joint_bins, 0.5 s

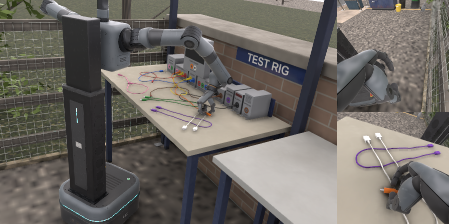R joints 63 102 -115 81 -65 74 27, 256 -587 842, -8 -36 -93, -75 64 -19, 6, tips 17 31 108, 25 62 108, 6 44 75, -13 41 67. L joints 86 110 -107 120 -86 102 44, 281 439 991, 5 47 -88, 97 18 15, 18, tips 17 -22 108, 26 -71 109, 6 -44 74, -13 -41 66. Torso joints 677. Base. Camera -1252 -1207 1568, 79 46 -41, 53 -85 7

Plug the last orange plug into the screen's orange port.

127 126 128 127 129 127 128 18 128 124 128 128 123 128 128 128 128 128 128 128 128 128 128 128 128 128 128 49 128 128 128 128 128 128 128 128 128 128 128 128 128 128 128 128
